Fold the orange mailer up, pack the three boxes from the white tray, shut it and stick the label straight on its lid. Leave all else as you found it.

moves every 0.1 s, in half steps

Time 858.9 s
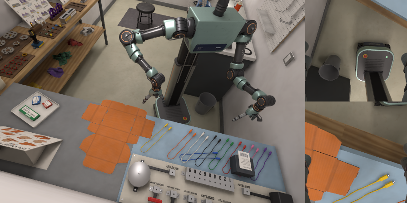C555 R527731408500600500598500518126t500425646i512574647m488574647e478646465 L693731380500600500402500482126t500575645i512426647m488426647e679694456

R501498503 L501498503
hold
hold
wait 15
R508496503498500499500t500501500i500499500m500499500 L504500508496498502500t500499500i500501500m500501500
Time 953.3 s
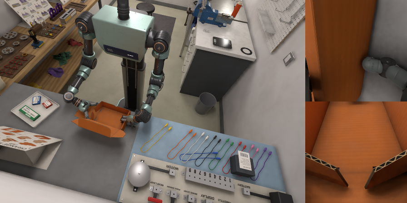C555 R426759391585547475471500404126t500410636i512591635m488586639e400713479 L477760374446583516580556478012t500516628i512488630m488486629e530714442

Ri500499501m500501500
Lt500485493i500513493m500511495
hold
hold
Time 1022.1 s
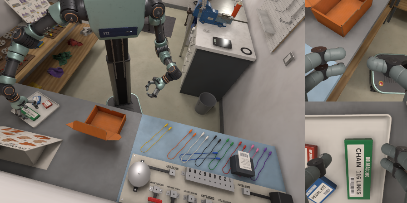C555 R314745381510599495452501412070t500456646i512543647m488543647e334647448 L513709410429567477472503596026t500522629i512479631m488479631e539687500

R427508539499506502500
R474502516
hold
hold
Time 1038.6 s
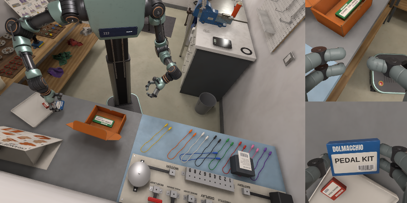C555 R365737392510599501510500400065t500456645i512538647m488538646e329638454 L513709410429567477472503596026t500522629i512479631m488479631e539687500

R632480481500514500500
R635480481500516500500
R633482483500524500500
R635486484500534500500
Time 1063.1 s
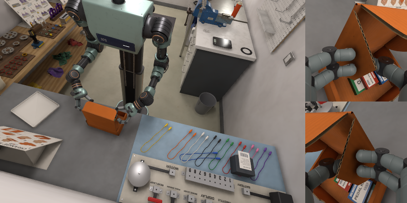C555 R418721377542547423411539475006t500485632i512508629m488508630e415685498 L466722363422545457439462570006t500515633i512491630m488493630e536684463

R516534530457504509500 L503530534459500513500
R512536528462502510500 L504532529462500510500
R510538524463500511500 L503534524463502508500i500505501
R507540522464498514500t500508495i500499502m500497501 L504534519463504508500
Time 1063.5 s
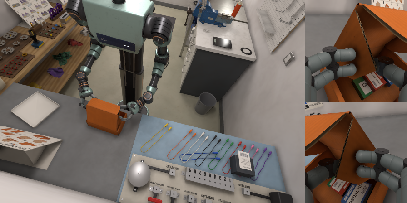C555 R420726383538525411408524468006t500485632i512508628m488508629e419681505 L468727369420525446441477577006t500515633i512491629m488493630e536681470

R505540518464498517500 L502534518464504507500
R505544518461496517500 L503536517459504506500
R504546519459496520500 L505538518456504504500
R501540516468500519500 L504532512463502504500
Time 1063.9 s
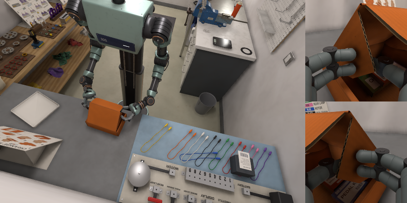C555 R421733388538505407407504463006t500485632i512508629m488508630e417682503 L470734373418505443443496582006t500515633i512492630m488492631e536682467

R501522503483500510500 Li500503502m500502501
R502510497 L497502498494500498500
hold
hold
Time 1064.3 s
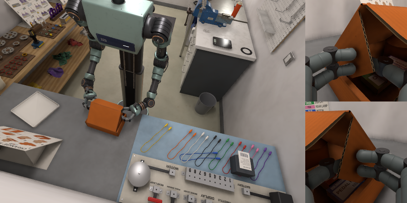C555 R421735389537499407407497463006t500486632i512509630m488508631e417683500 L471735374418500443443503582005t500515632i512492630m488492631e535683465

L496500499500502500500
Rt500504498i500499501m500498500 L496500499
Rt500499500i500499500m500499500
Rt500498500i500502500m500502500
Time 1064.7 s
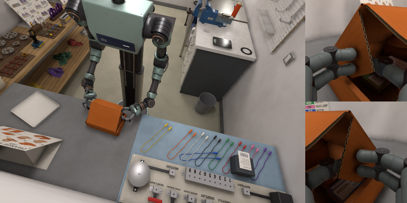C555 R421735389537500407407497463006t500485632i512509630m488508631e417683500 L471735374418500443443502582006t500515632i512492630m488492631e535683464

Rt500497499i500503500m500503500
Rt500496499i500505500m500505500
Rt500493499i500509501m500511500
Rt500492499i500515501m500516500
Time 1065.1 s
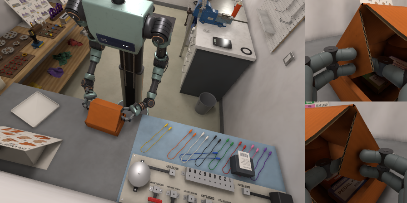C555 R421735388537500407407497463016t500481631i512514629m488513631e417683500 L470735373418500443443503582005t500514632i512492631m488492631e535683465

Rt500494498i500515501m500516499
Rt500497499i500510500m500512499
Rt500499499i500501500m500502500
Rm500497500
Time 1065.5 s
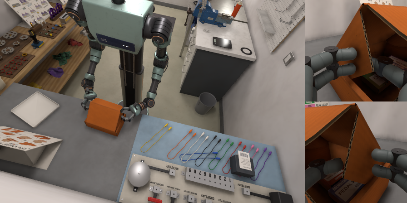C555 R421735388537500407407497463036t500475630i512527630m488528630e417684500 L470735373418500443443503582005t500514632i512492631m488492631e535683465

Rm500495501
R501500513t500501500i500498500
R504500532
R506500551
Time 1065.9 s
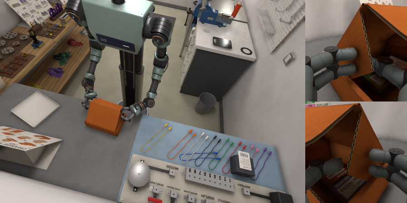C555 R421736391537500407407497463031t500475630i512524630m488524631e417683502 L470735373418500443443503582005t500514632i512493631m488492631e535683465

R507498563t500499500m500499500
R498486562513498492500t500503500i500495500m500495500
R485466553534494479500t500504500
R479452537545490470500m500495500
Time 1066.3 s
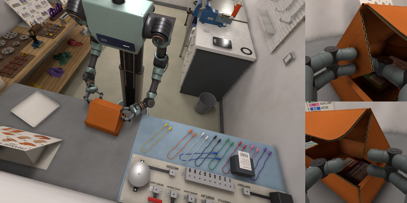C555 R421733403539508408408507461026t500477630i512521630m488520631e416677514 L470735373418500443443503582005t500514632i512493631m488492631e535683465

R483450525549490468500t500504500i500495500m500495500
R490454515548492470500i500495501m500495500
R497456505545492470500t500503500m500495500
R503458499545492470500t500503500i500495500m500495500
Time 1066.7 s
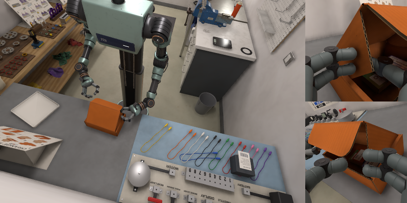C555 R419724407549527417416539463017t500481630i512516631m488515631e405670523 L470735374418500443443503582005t500514632i512493631m488492631e535683465

R508460496545492470500t500504500i500494500m500495500
R509458494548492470500t500504500m500495500
R512460494549492468500t500504500i500495500m500495500
R522466489553490466500t500505500i500494500m500495500
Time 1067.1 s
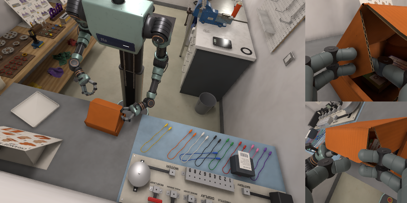C555 R421716406561541432429565475008t500485630i512510631m488509631e395669521 L470735374418500443443503582005t500514632i512492631m488492631e535683465

R536476483554488464500i500494500m500495500
R548484477555490465500t500505500m500496500
R559490475552490468500t500505499
R578496471536492476500t500505499
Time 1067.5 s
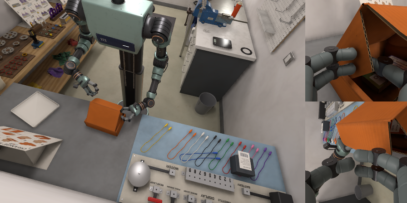C555 R431712403576545453448585499000t500490630i512505631m488505631e401680508 L470735374418500443443503582005t500514632i512493631m488492631e535683465

R594502470517496490500t500501499i500499499m500499499
R570514476t500504497i500496497m500496497
R533524484t500508494i500492495m500492495
R502522494t500512491i500489493m500489493
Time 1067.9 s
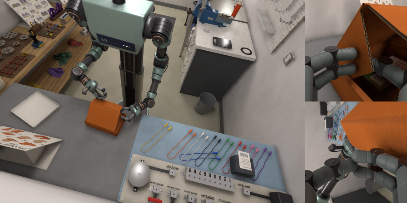C555 R444714398578545457452588505000t500493629i512503630m488503630e423684498 L470735373418500443443503582005t500514632i512493632m488493632e535683465

Rt500508495i500493496m500493496
Rt500504498i500497499m500497499
Rt500499501i500501501m500501501
Rt500497501i500503501m500503501
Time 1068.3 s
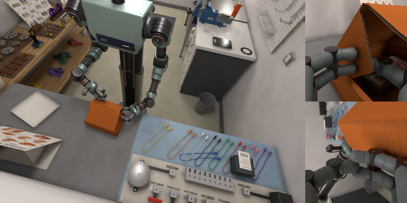C555 R444716397578545458452588505000t500495628i512501629m488501629e422684497 L470735373418500443443503582005t500514632i512493632m488492632e535683465

Rt500498501m500502501
Rm500501500
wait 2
Rt500501500i500499500m500499500 Lt500496497i500501500m500501500
Lt500499500i500501500m500501500
Lt500502500i500498500m500498500
Lt500503500i500497500m500497500
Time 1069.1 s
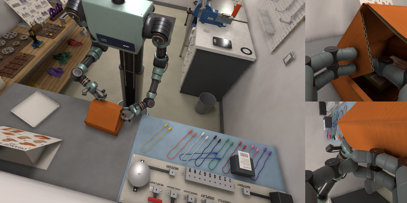C555 R444716397578545458452588505000t500494628i512503630m488503630e422684497 L470735373418500443443503582006t500515633i512493632m488492632e535683464

Lt500504499i500495500m500495500
Lt500507499i500490500m500490500
Lt500511498i500486499m500486499
Lt500507499
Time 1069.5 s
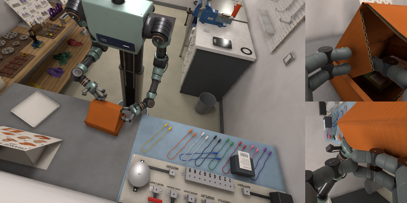C555 R444716397578545458452588505000t500493629i512502630m488503630e422684497 L470736373418500443443503582017t500521632i512486631m488486632e535684464

Lt500503498
hold
Lt500499499
hold
L505498511
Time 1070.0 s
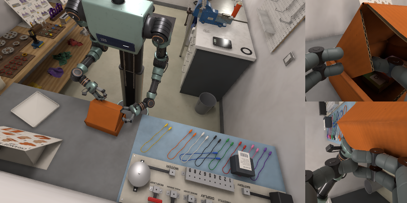C555 R444716397578545458452588505000t500493629i512502630m488503630e422684497 L470735373418500443443503582032t500525630i512476631m488476631e535684464

L512498528
L521500546
L529500556
L534494543511502498500t500494500i500505500m500505500
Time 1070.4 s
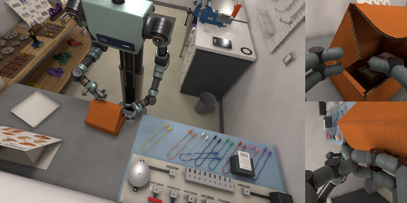C555 R444716397578545458452588505000t500493629i512502630m488503630e422684497 L473736380418500443443503582032t500525630i512476631m488476631e538681470

L536486515532506493500
L534478489548508490500i500505500m500505500
L531478480551506489500t500497500i500505500m500505500
L525480478548506490500i500505500m500505500
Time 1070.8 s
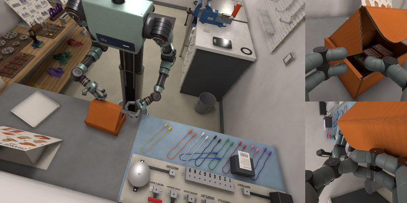C555 R444716398578545458452588505000t500493629i512502630m488503630e422684497 L481733382416521450447483583021t500519630i512482631m488482631e550675473

L515480479546506490500t500498500i500505500m500505500
L503478478546506490500t500497500i500505500m500505500
L493478475546504490500t500496500i500505500m500505500
L488480475547504491500t500496500i500505500m500505500
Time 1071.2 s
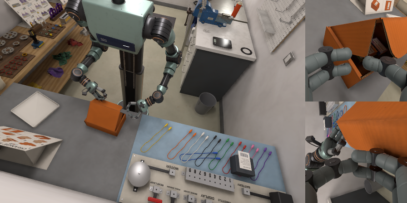C555 R444716397578545458452587505000t500493629i512502630m488503630e422684497 L483729378416538462448464578013t500517630i512487631m488487631e558675467

L484478470554506489500t500496500i500505500m500505500
L482478466560508488500t500496499i500505500m500505500
L478476461565508484500t500495499i500505500m500505500
L472478459566508485500i500504500m500505500
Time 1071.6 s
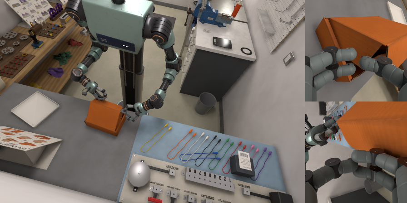C555 R444716397578545458452587505000t500493629i512502630m488503630e422684497 L479725371419558488447438558002t500512630i512493631m488493631e556681451

L459482457566508485500t500496500i500503500
L446484455568510486500t500496500
L439486458568510486500t500496500
L435488465563510485500t500497498i500503498m500503498
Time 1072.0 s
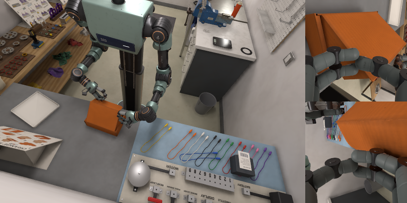C555 R444716397578546458452587505000t500493629i512502630m488503630e422684497 L469722363426563522443423528000t500507630i512496631m488496631e536688426

L423494481547508489500t500493495i500507496m500507496
L411500502525506493500t500489491i500510493m500510493
L400506521509502497500t500493495i500506496m500506496
L405510529t500499499i500501499m500501499
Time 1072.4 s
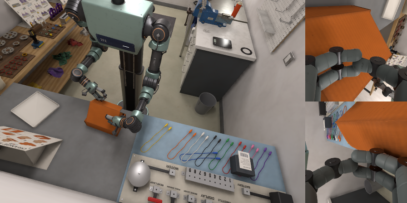C555 R444716397578546458452587505000t500493629i512502630m488503630e422684498 L454722361431560540439421513000t500504627i512499629m488499629e515686415

L445514527t500502502i500499501m500498501
L484514520i500499501m500499501
L505510511
L505502503
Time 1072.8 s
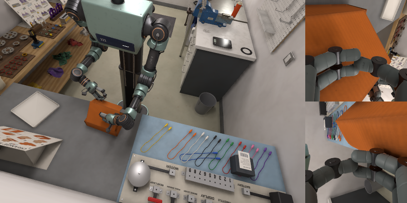C555 R444716397578545458452588505000t500493629i512502630m488503630e422684498 L444725366431560540439422512000t500506629i512497630m488497630e509686418

hold
hold
R497518508498502499500 L504506512
R495536514500504500500 L508514520
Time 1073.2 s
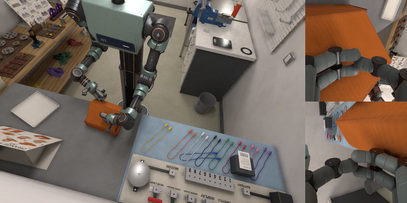C555 R444717397578545457452588505000t500493629i512502630m488503630e422684498 L445726367431560539439422513000t500506629i512497630m488497630e510687419

R497544515500504500500 L508516520
R500538510 L506512516
R502538504 L505512513
R500540500 L504510512
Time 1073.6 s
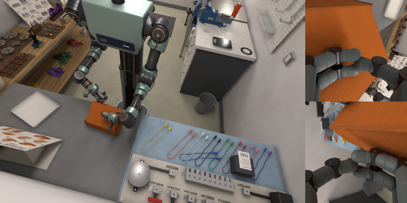C555 R443726399577545456452588506000t500493629i512502630m488503630e421683500 L446729370431560539439422513000t500506629i512497630m488498630e511687422

R498536499 L503508509
R500530500 L503508509
R502524501 L504510512
R504522505 L504514512
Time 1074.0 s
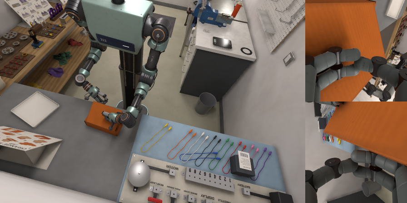C555 R443732399577545456452588506000t500493629i512502630m488503630e420684498 L446730371431560539439422513000t500506629i512497630m488497630e511688424

R503516507 L504516512
R504508512 L504516512
R503494527 L504516512
R503482546 L503514509
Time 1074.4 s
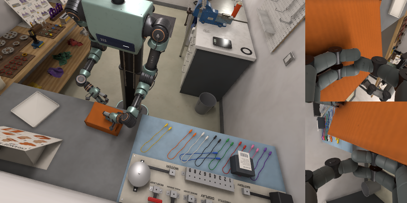C555 R444735401577545456452588506000t500493629i512502630m488503630e420683500 L447733373431561540439422513000t500506629i512497630m488498630e512688425

R489470563 L503512509
R475466568 L503514509
R478474546 L503516509
R492488519 L503518507
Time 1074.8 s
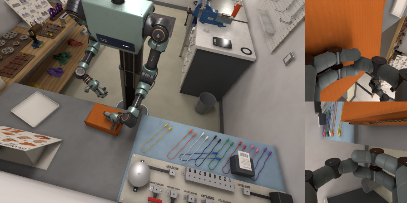C555 R441730413577545456452587506000t500493629i512502630m488503630e415678512 L447736374431561539439422513000t500506629i512497630m488498630e512688426

L502518504
L502518504
L502514504
L502512504
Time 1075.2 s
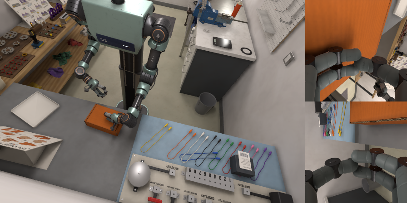C555 R440729413577545456452588506000t500493629i512502630m488503630e414678512 L447739375431561539439422513000t500506629i512498630m488497630e512688426

L501510503
L501510503
hold
hold
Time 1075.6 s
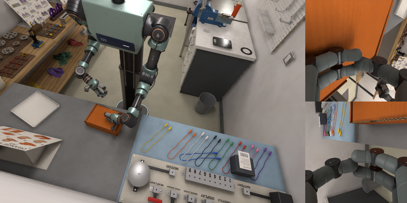C555 R440729414577545456452588505000t500493629i512502630m488503630e414678512 L448740375431562538438423514000t500507629i512499630m488497630e512688426

hold
hold
hold
R501500498
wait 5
Lt500500499
Li500498501
hold
Li500498500
hold
hold
hold
R477484506t500499500i500502500m500502500 L506480502t500501500i500496501m500499500
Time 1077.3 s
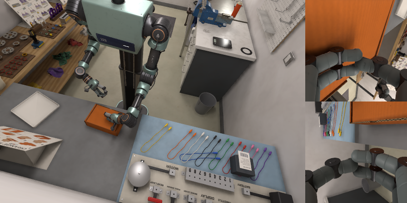C555 R440729413577545456452588505000t500493629i512502630m488503630e414678512 L448740375431562538438423514000t500507628i512499629m488497630e512688426

R452470510t500490503i500512501m500512501 L510454500t500506501i500490501m500493500
R424468504t500481502i500522501m500522501 L512434496t500512503i500486501m500487501
R406472491t500479500i500519500m500519500 L517440497498500499500t500512502i500485501m500485501
R397474480t500485499i500517500m500516500 L541496494487494486500t500508500
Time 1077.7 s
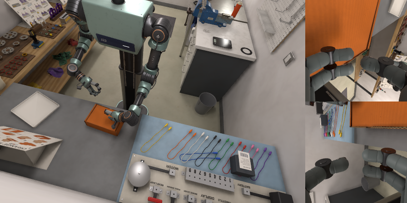C555 R426724413578545456452588506024t500478631i512519631m488519631e394674514 L450730374431561539438422513012t500516630i512487631m488487631e514689427

R397474477i500509500m500509500 L567556490475490473500i500494500m500494500
R399474477 L591586492467488463500
R409476481 L599582490462490459500
R445484489 L608574492461494458500
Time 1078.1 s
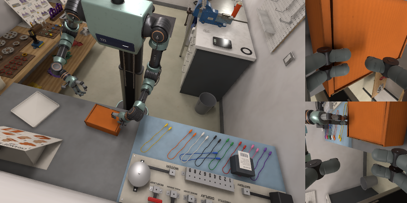C555 R405719409578545456452588506040t500471629i512527631m488527631e369666509 L466743371445582519421442523017t500520629i512486628m488486628e521689436

L615574495459498457500i500494503m500495502
R503498499 L616556490459504457500i500497502m500496502
L636560497458506449500
L648562500459512443500t500486501
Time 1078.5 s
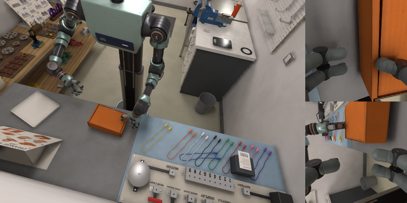C555 R401718409578545455453588505040t500471630i512528631m488528631e367665508 L486749367468594491410473535037t500535627i512480631m488481631e530688447

L507504493502500501500t500488503i500493500m500493500
R507498490 L469498488508498513500t500493504m500493500
Lt500498505
Lt500501504
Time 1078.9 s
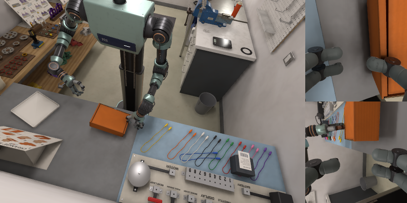C555 R404718408577545456452587506040t500471630i512528631m488528631e366665508 L490749366466594491411472535030t500522630i512475631m488475631e532689447

L491500503497500493500t500504500
Lt500505499
Lt500506499
L507496500t500496500i500505500m500505500
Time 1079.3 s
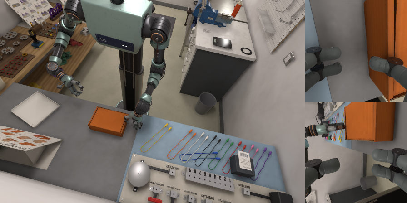C555 R402718408578545456452588505040t500471630i512528631m488528631e366665508 L488749366469595490410475536035t500526630i512474631m488474631e530688448

L518474495t500494500
L528448490i500506500m500505500
L535432492t500501499i500501499m500501499
L541440494497500498500t500499498i500503499m500503499
